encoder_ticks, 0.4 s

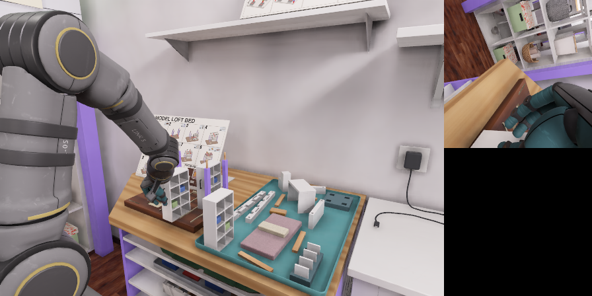R joints 7 7 22 128 69 29 -141, 435 181 103, 44 0 -90, 2 100 0, 14, tips 13 25 105, 20 52 105, 5 52 105. Torso joints 490. Base. Camera -45 -349 438, 80 54 -26, 55 -83 -2
2132,2125,2298,3500,2828,2382,441,14,13,25,105,20,52,105,5,52,105,490,0,0,2048

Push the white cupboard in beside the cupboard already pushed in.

2127,2225,2287,3432,2825,2359,404,12,13,26,105,20,52,105,5,52,105,490,0,0,2048
